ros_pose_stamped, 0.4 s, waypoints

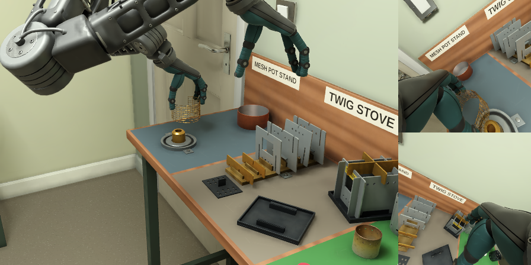R 301 -465 325, 0 0 -100, 100 0 0, 96, tips 15 -12 123, 21 106 124, 4 106 125, -13 107 122. L 220 -70 116, 0 1 -100, -95 -30 0, 81, tips 16 1 124, 21 -93 125, 4 -95 125, -13 -89 121. Base. Camera -13 -1239 571, 20 89 -42, 98 -22 0
right_pose: {position: {x: 0.3009, y: -0.4650, z: 0.3245}, orientation: {x: -0.707, y: -0.707, z: 0.000, w: 0.000}}
right_gripper: {position: 0.0960}
right_thumb: {thumb_x: 0.0150, thumb_y: -0.0120, thumb_z: 0.1231}
right_index: {index_x: 0.0211, index_y: 0.1056, index_z: 0.1242}
right_middle: {middle_x: 0.0040, middle_y: 0.1063, middle_z: 0.1253}
right_ring: {ring_x: -0.0125, ring_y: 0.1067, ring_z: 0.1216}
left_pose: {position: {x: 0.2197, y: -0.0699, z: 0.1164}, orientation: {x: -0.807, y: 0.591, z: 0.003, w: 0.001}}
left_gripper: {position: 0.0806}
left_thumb: {thumb_x: 0.0157, thumb_y: 0.0015, thumb_z: 0.1242}
left_index: {index_x: 0.0213, index_y: -0.0930, index_z: 0.1251}
left_middle: {middle_x: 0.0043, middle_y: -0.0953, middle_z: 0.1251}
left_ring: {ring_x: -0.0126, ring_y: -0.0891, ring_z: 0.1214}
base: {forward: 0.0000, left: 0.0000, turn_left: 0.000}

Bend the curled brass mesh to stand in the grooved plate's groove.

right_pose: {position: {x: 0.3011, y: -0.4649, z: 0.3246}, orientation: {x: -0.707, y: -0.707, z: 0.000, w: 0.000}}
left_pose: {position: {x: 0.1913, y: -0.0972, z: 0.0743}, orientation: {x: -0.770, y: 0.638, z: 0.002, w: -0.001}}
left_gripper: {position: 0.0659}
left_thumb: {thumb_x: 0.0150, thumb_y: -0.0024, thumb_z: 0.1252}
left_index: {index_x: 0.0212, index_y: -0.0916, index_z: 0.1254}
left_middle: {middle_x: 0.0043, middle_y: -0.0934, middle_z: 0.1251}
left_ring: {ring_x: -0.0126, ring_y: -0.0892, ring_z: 0.1214}
